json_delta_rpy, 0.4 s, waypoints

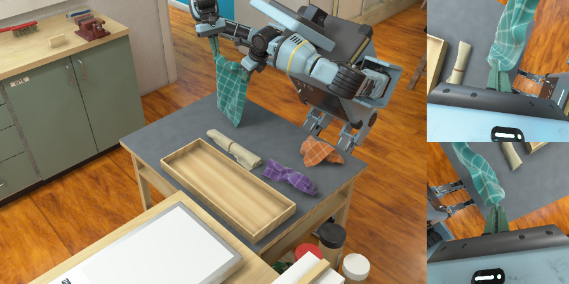R 440 -256 1132, 6 30 -95, 96 -28 -3, 3. L 443 -77 1089, 0 -45 -89, -99 -13 7, 2. Base. Camera 1425 945 1890, -48 -62 -62, -76 65 -6

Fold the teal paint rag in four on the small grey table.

{"right": {"position": {"x": -15.4, "y": -11.5, "z": -25.9}, "rotation": {"roll": -1.2, "pitch": 2.4, "yaw": 11.1}, "grip": 0.05}, "left": {"position": {"x": -18.9, "y": -7.3, "z": 3.2}, "rotation": {"roll": 5.6, "pitch": 3.5, "yaw": -5.9}, "grip": 0.04}, "base": {"forward": 0.1, "left": -0.5, "turn_left": 0.0}}
